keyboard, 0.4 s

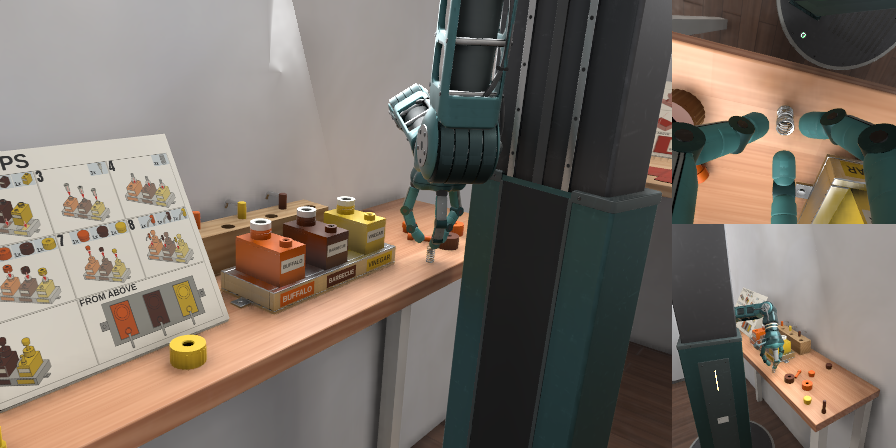R 189 349 1059, 0 100 0, -84 0 -55, 27, tips 0 -22 152, 19 11 152, -19 11 152. Base. Camera 397, 1 30 95, 100 -4 0

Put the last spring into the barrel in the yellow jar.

> f16
